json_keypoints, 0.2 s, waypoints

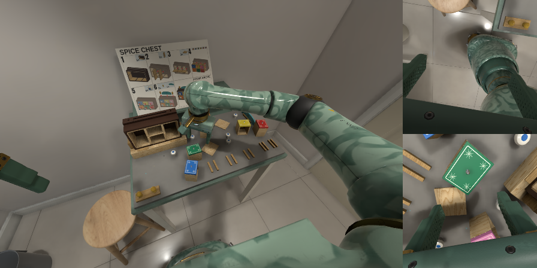R 501 -107 922, 6 1 -100, 58 81 5, 71. L 307 275 1125, 0 0 -100, 0 -100 0, 110. Base. Head -16 48. Camera 152 -21 1346, 64 -18 -74, -27 -96 0
{"right": {"points": [493.1, -108.1, 1041.6, 474.2, -144.0, 919.8, 527.6, -70.0, 923.9]}, "left": {"points": [306.9, 274.8, 1245.4, 307.2, 209.5, 1125.6, 306.8, 339.5, 1125.2]}, "base": [0.0, 0.0, 0.000], "head": [-0.274, 0.840]}

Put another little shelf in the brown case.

{"right": {"points": [492.7, -148.1, 1029.8, 459.8, -179.6, 909.7, 526.2, -116.9, 909.8]}, "left": {"points": [307.1, 274.9, 1245.3, 307.3, 209.7, 1125.4, 306.9, 339.7, 1125.2]}, "base": [0.0, 0.5, 0.000], "head": [-0.271, 0.840]}
